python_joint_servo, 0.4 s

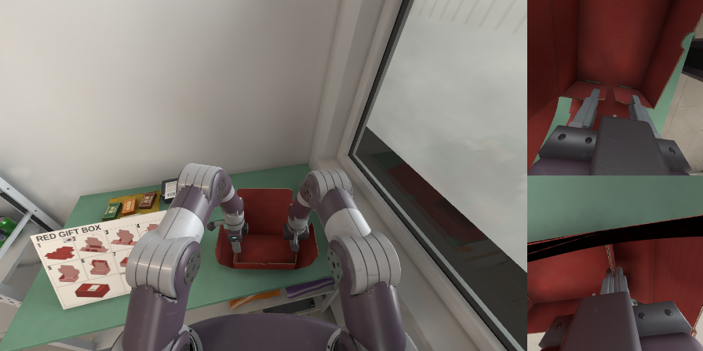R joints -10 52 24 86 -1 19 10, 459 -122 55, 0 -1 -100, 2 -100 1, 4. L joints -11 48 23 87 2 26 -80, 447 109 84, -7 0 -100, -100 -1 7, 56. Torso joints 795. Base. Camera 22 0 876, 72 1 -69, 1 -100 0
right.servo_j([-0.169, 0.899, 0.415, 1.504, -0.019, 0.328, 0.170])
right.gripper.move(0.004)
left.servo_j([-0.196, 0.829, 0.408, 1.525, 0.029, 0.449, -1.393])
left.gripper.move(0.056)
torso.move(0.795)
base.move(0.000, 0.000, 0.000)

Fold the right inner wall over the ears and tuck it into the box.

right.servo_j([-0.063, 0.702, 0.399, 1.610, 0.230, 0.435, -0.148])
right.gripper.move(0.016)
left.servo_j([-0.193, 0.849, 0.409, 1.510, 0.043, 0.444, -1.413])
left.gripper.move(0.058)
